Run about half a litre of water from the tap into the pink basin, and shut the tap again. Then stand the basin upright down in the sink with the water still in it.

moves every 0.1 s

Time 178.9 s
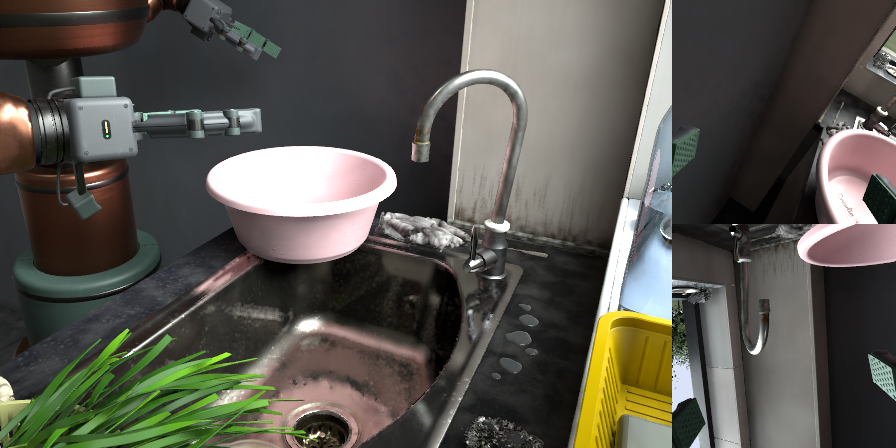C524 R469541421580509559440519578138e348515437 L466543569584551479483488402138e341525635

R500501501 L500501501500500500497
R499501502499499500500 L501500498
R498503504497498500493 L505499493500501500489
R497505508493496500500 L511497484501503501500
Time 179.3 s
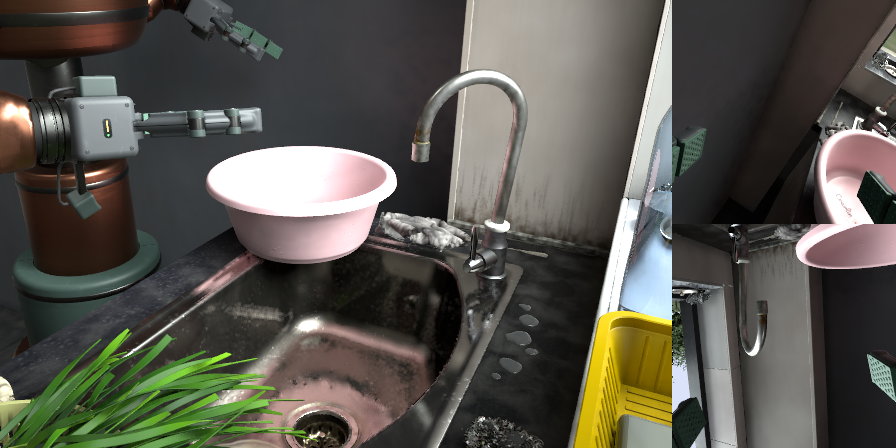C524 R468542422579510560439521577134e348515437 L467543567583551479482488402127e342525635

R496508512489494500488 L518494474502504501485
R496511517484491500500 L525492464502505502500
R495513520482489500492 L530490455502506502481e558509478
R494514521480488500500 L534488451503508502500e564507474
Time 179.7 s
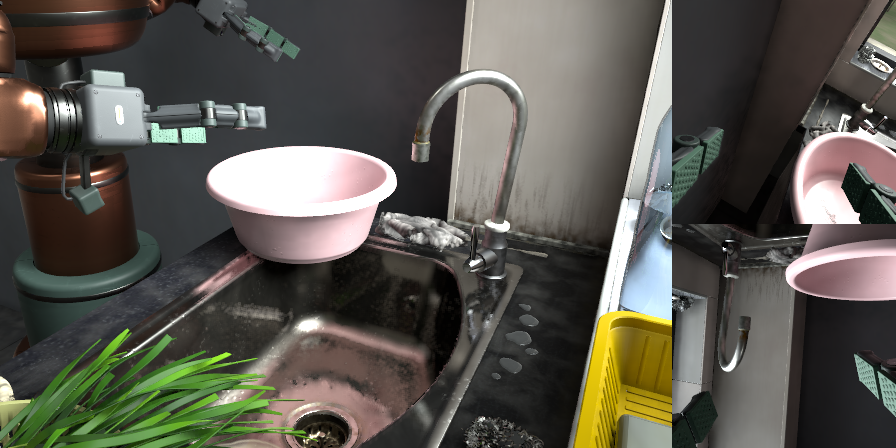C524 R467545427572521566432534565118e348514435 L476540554581553475476490403105e357528630

R493514521480488500490 L535488448503508502485e565503472
R493513521479488500500 L535487449503508503500e566498471
R493513522479488500490 L534487449503508503481e564494470
R493514522479488500500 L534487449503508503500e562490469
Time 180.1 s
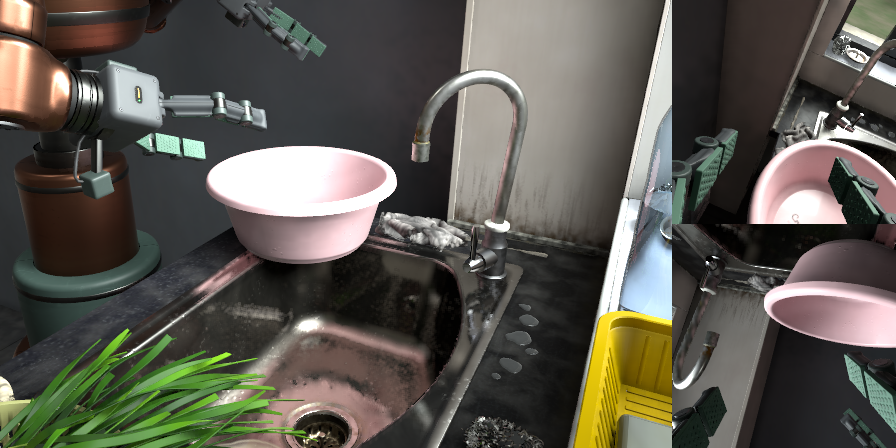C524 R465550434564536568424546546108e346511433 L487536538577556470469493405086e380528620

R494514522479488499490 L534487449503508502484e560487467
R493514522480488499500 L534487449503508502500e557483466
R493514522480487500491 L534487448503508502481e555480465
R493514521480488500500 L534486449502508502500e553476464
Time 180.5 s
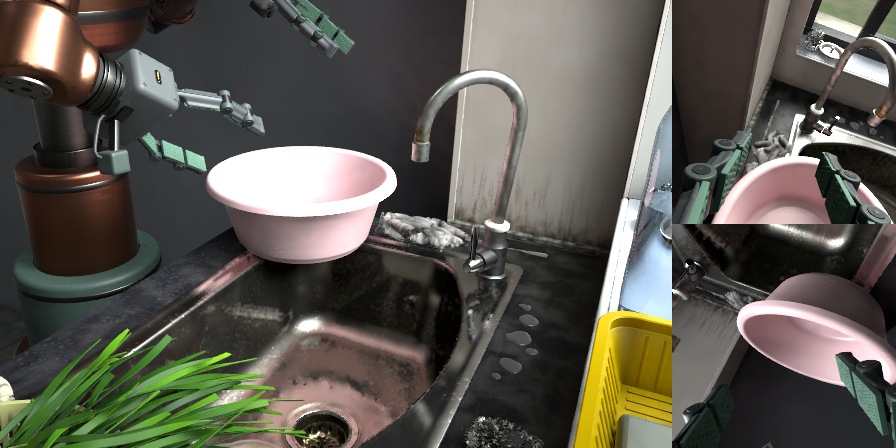C524 R463555442553555565419556518092e344510432 L501531517572560465459496409060e400523608

R493513521479488500491 L534486449502508502485e550473463
R493513521479488500500 L535486450502508502500e547470462
R493513522479488500490 L534487450503508502481e545467460
R493514521480488500500 L534487450503508502500e542464459
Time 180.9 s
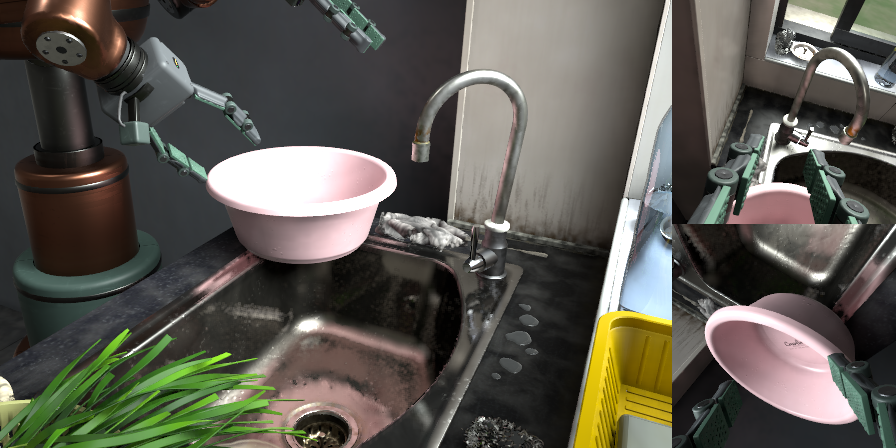C524 R461560449544570556419557492079e344509431 L514526499567563461450498413037e416513595

R493514521480488500490 L534487449503508502489e542459459
R493514521480488500500 L532487451502507502500e543451467
R493514521479488499491 L528488456502506501492e543446475
R493513521479488499500 L522490467501505501500e535451483
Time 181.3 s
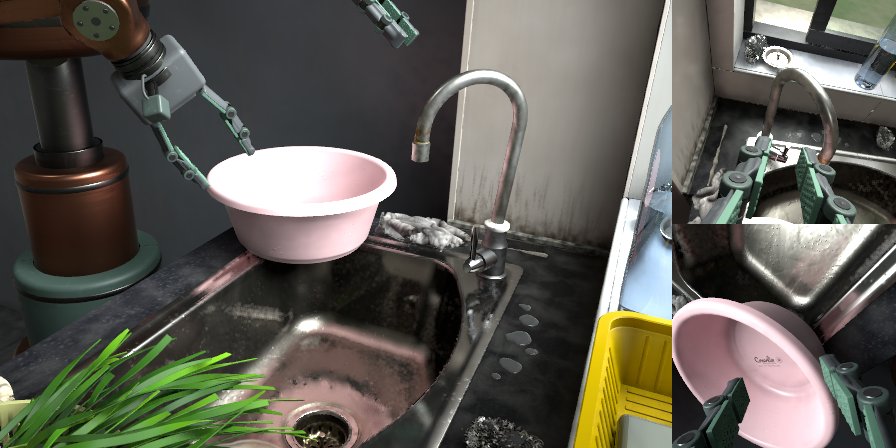C524 R459564455537581545421553469069e344510432 L524523483562566458444500417026e431498582

R493513522479488500491 L516493479e525462487
R493513522480488500500 L509496490500502500500
R493513521480488500491 L504498496
R494513519481488499500
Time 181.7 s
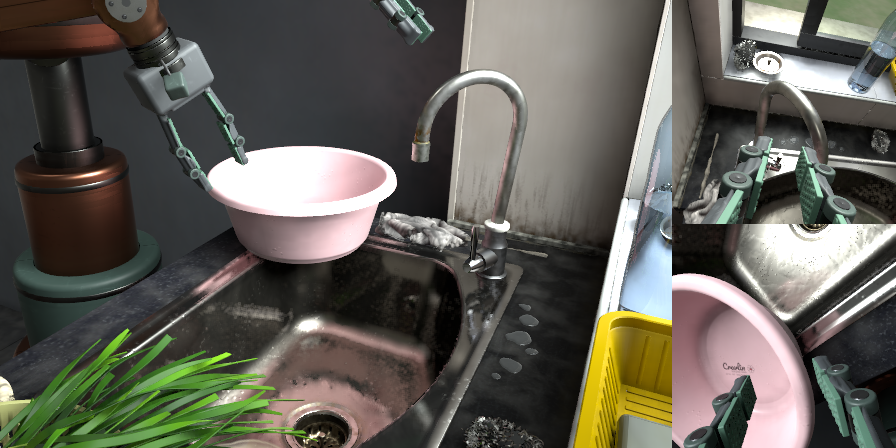C524 R457569463532590528428543446056e347513435 L528521477560567457441500419026e437488579

R494512517482489499496
R496509514485492500500
R496507511489494500500
hold
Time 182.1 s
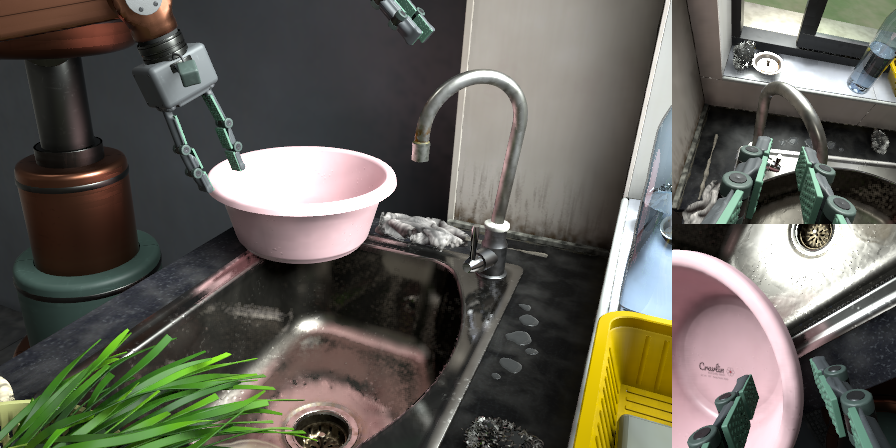C524 R455572468530594514435531431052e349516438 L528521477560567456441500419026e438488579

R498502504497498500500
hold
hold
hold
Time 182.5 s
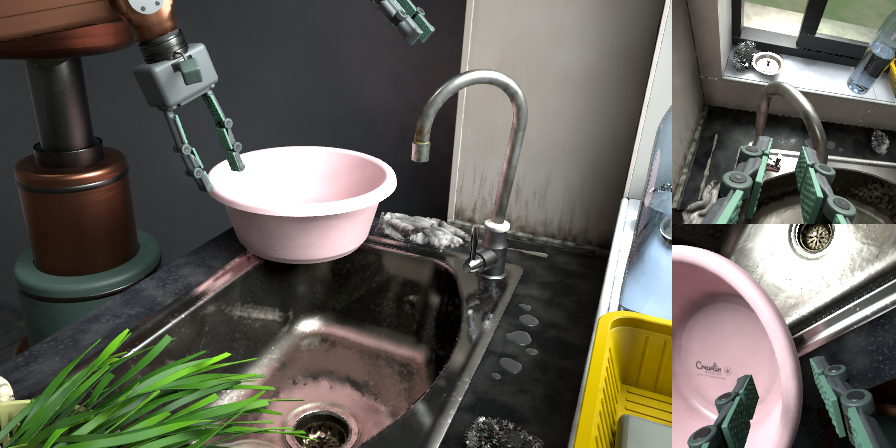C524 R455572469530595512436529429052e350516438 L528520477560567456441500419026e438488579

hold
hold
R498501501
R498502501 L498500502
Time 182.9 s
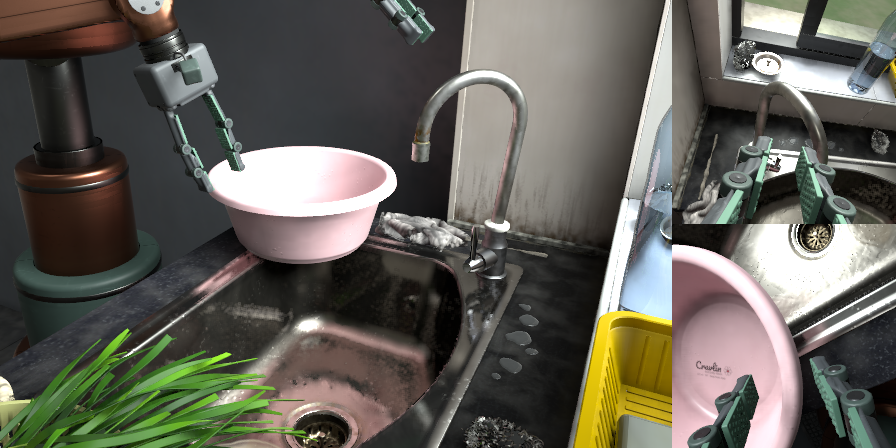C524 R455572469530595512436529429052e350516438 L528521477560567456441500419026e438488579

hold
hold
hold
R501507502
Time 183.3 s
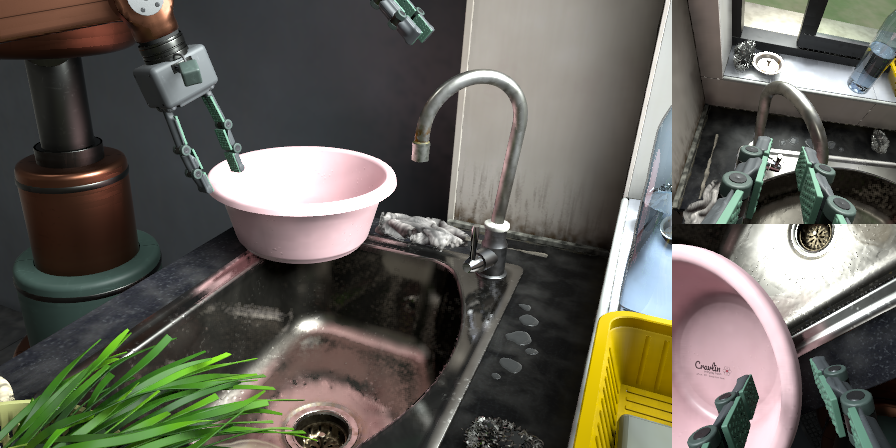C524 R455573469530595512436529429052e349516438 L528521477560567456441500419026e437488579

R503515503
R507528505500501500500
R511540506
R515551507
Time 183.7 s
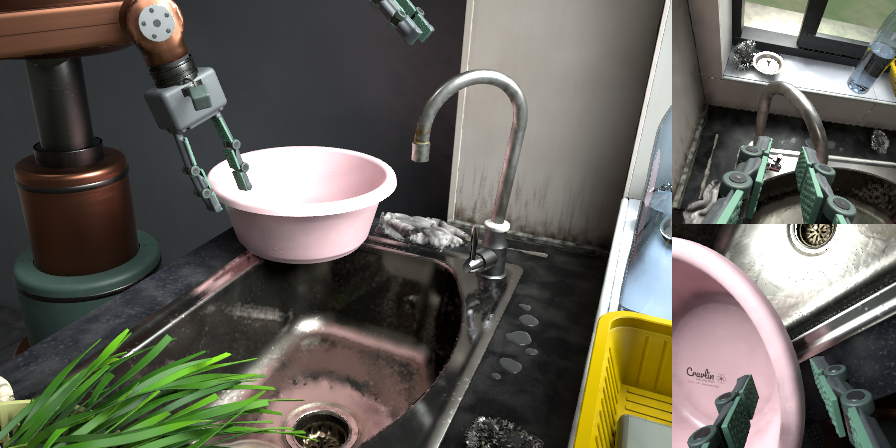C524 R457581470529595512435529430052e352518441 L528520477560567456441500419026e437488579

R516555507
R514551507
R512542506
R509531505
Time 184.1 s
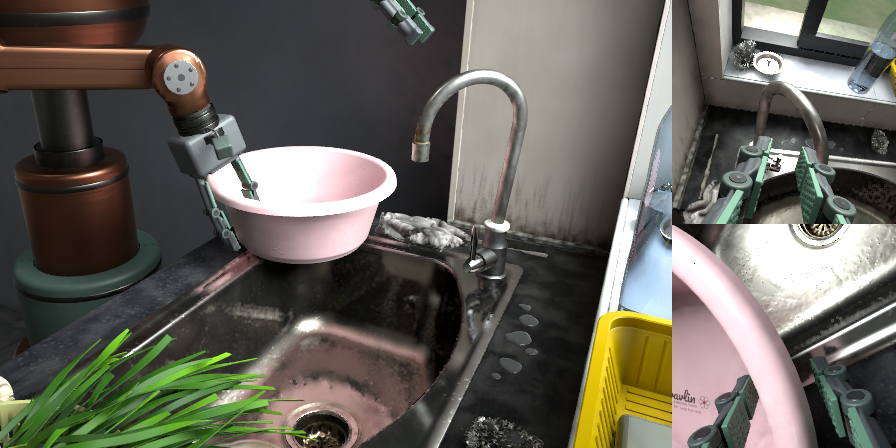C524 R463600472529595512435529430052e358523445 L528521477560567456441500419026e437488579

R505522503
R503512502
R500506501
hold
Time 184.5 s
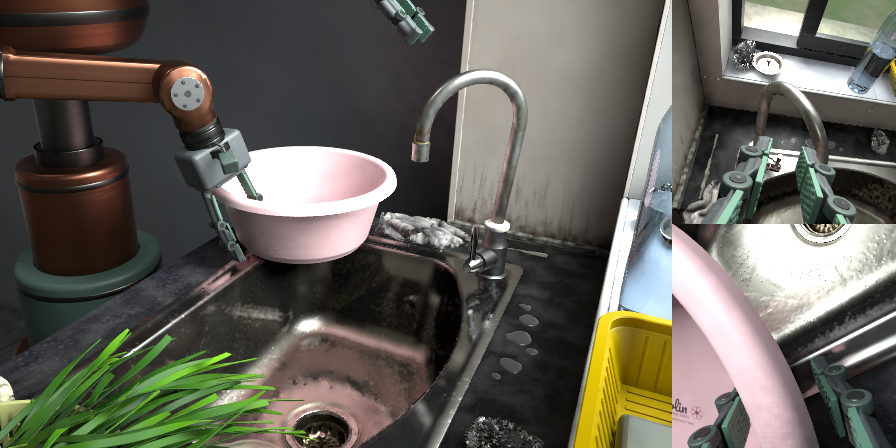C524 R465604473529595512435529430052e360524447 L528521477560567456441500419026e437488579

R499501500500500499460
R499500500500500500460
R499500500500500500460
R499500501500500500460
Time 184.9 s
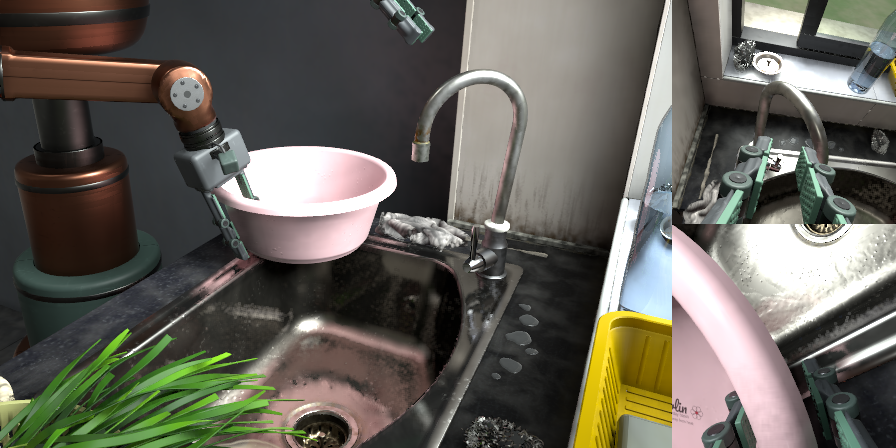C524 R465604473530595512435529430033e360524447 L528521477560567456441500419026e437488579

R499501501500500500463
hold
hold
hold
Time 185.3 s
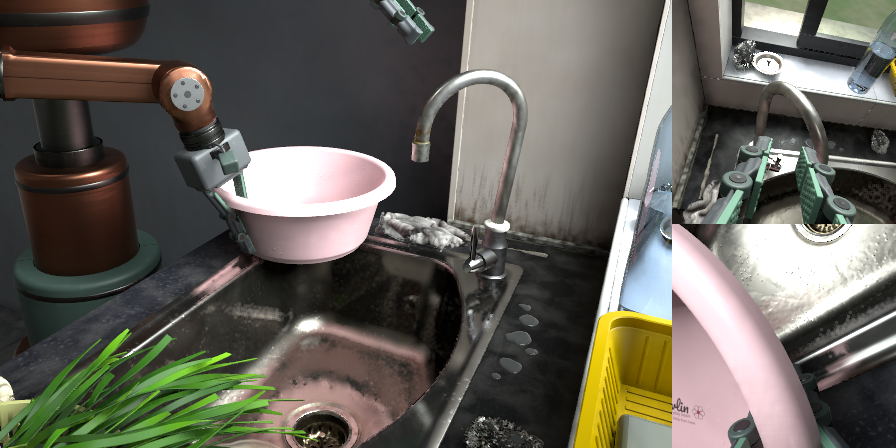C524 R465604473530595512435529430007e360524447 L528521477560567456441500419026e437488579

hold
hold
hold
hold
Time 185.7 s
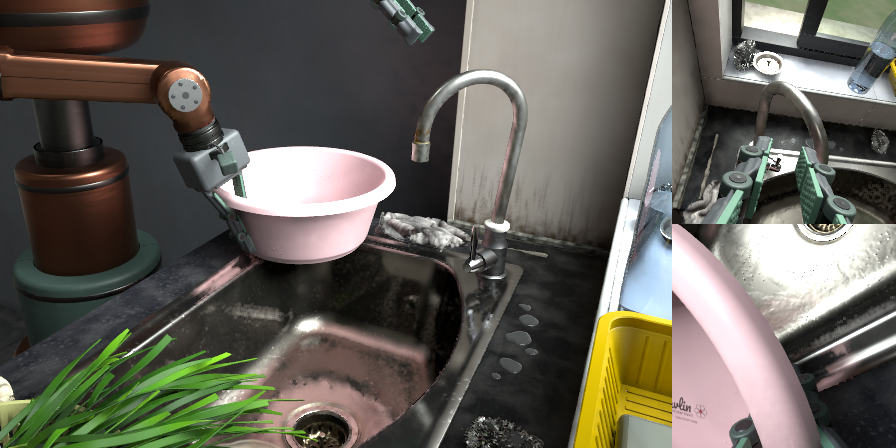C524 R465604473530594513435530430006e359524447 L528521477560567456441500419026e437488579

hold
R500496497
R501490492
R506484481499499500500
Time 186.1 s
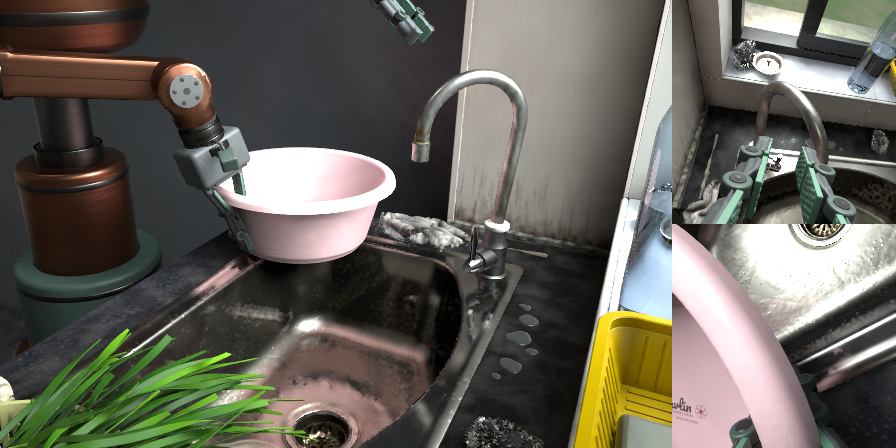C524 R465602471529595511435528429006e360524446 L528521477560567456441500419026e437488579

R512482470500498499500e508491470
R516486456501496499500
R520493446501495499500
R522498440501495499500
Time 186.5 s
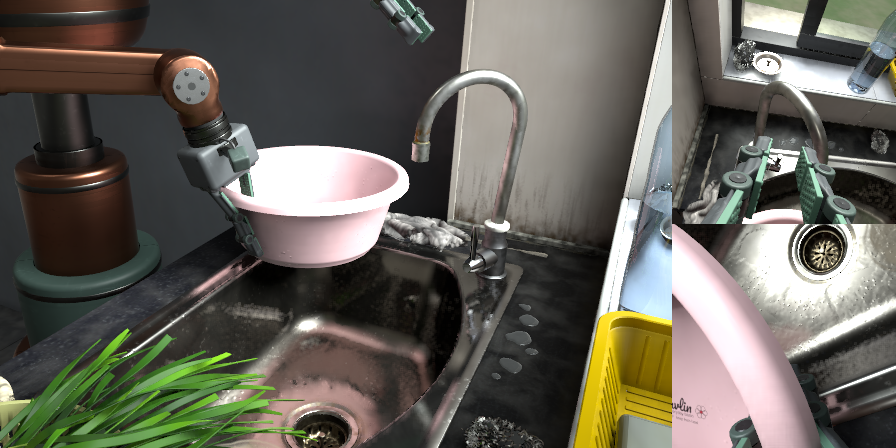C524 R471598455529595513439529426006e364520434 L528520477560567456441500419026e438488579

R523501439500495499500
R523501439500494499500
R522502440500494499500 L498500502
R522510442500494499500
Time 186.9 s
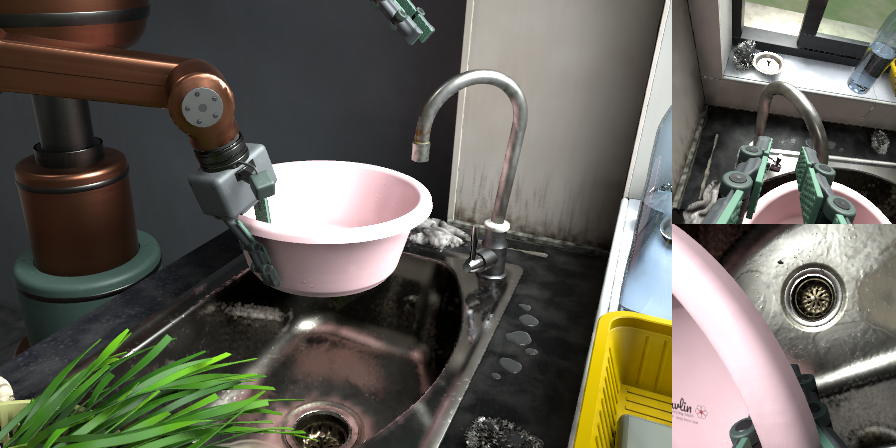C524 R479599434528595515445529422006e373514421 L528521477560567456441500419026e437488579

R521521447500495499500
R518538460500495500500
R514550473500496499500
R509554487500497499500
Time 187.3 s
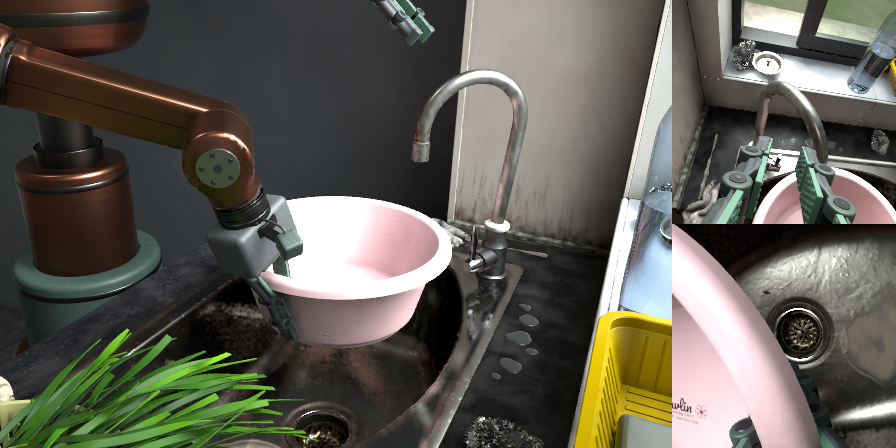C524 R486613420526595518450529419006e386513416 L528521477560567456441500419026e437488579

R505550496499498499500
R503538501
R501527503
R500514501
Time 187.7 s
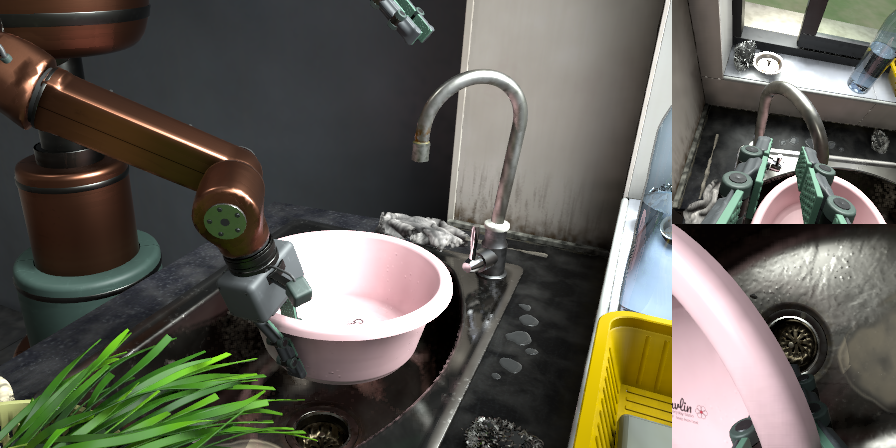C524 R487626419527595517451528418006e394517422 L528521477560567456441500419026e437488580

hold
hold
R499500502501499499500
hold
